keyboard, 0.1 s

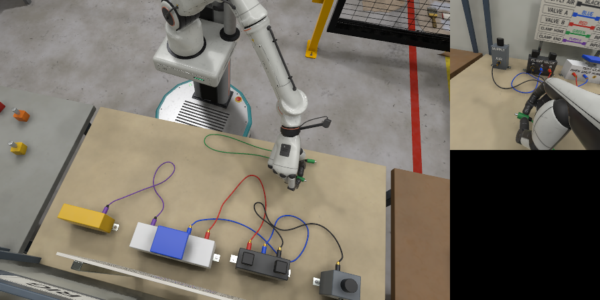R 262 1012 356, 38 90 -19, -46 0 -89, 0, tips 25 51 154, 27 79 156, 9 63 89, -14 60 80, -31 60 73. Base. Camera 1875, -1 90 43, 100 1 0

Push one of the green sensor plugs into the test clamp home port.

> a23 s5 e4
